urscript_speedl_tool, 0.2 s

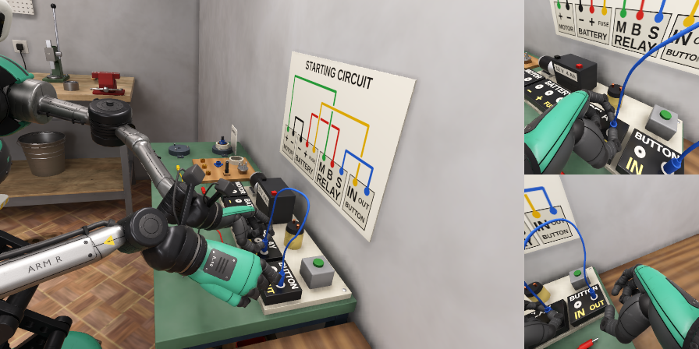R 20 381 427, 28 73 62, 91 -1 -41, 9, tips 18 30 106, 18 64 108, 6 44 74, -10 40 66, -21 39 60. L 48 428 565, 66 72 -21, -38 8 -92, 0, tips 18 -35 106, 23 -56 108, 6 -46 62, -11 -43 56, -22 -42 51. Base. Camera 482, 4 41 91, 100 -9 0

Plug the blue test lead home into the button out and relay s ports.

speedl(in_tool([0.000, 0.000, 0.000, 0.00, 0.00, 0.00]), a=5) # right
rq_move(232) # right
set_thumb([0.000, 0.000, 0.000]) # right
set_index([0.000, 0.000, 0.000]) # right
set_middle([0.000, 0.000, 0.000]) # right
set_ring([0.000, 0.000, 0.000]) # right
set_little([0.000, 0.000, 0.000]) # right
speedl(in_tool([0.004, 0.000, -0.003, 0.00, 0.00, 0.00]), a=5) # left
rq_move(255) # left
set_thumb([-0.002, 0.063, 0.038]) # left
set_index([-0.011, -0.051, 0.035]) # left
set_middle([0.000, 0.000, 0.000]) # left
set_ring([0.000, 0.000, 0.000]) # left
set_little([0.000, 0.000, 0.000]) # left
set_base([0.000, 0.000, 0.00])
